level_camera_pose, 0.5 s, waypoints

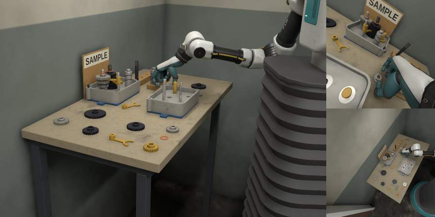R 17 437 1355, -7 98 -16, -92 0 39, 18, tips 17 24 107, 17 70 108, 6 44 74, -10 40 66, -22 39 60. Base. Camera 1261, 1 36 93, 100 -4 0
R504609589493598484408500539018t500500500i500500500m500500500r500500500l500500500 B500500500

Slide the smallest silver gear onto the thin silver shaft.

R504614589493598483408500539018i499500500m500500499
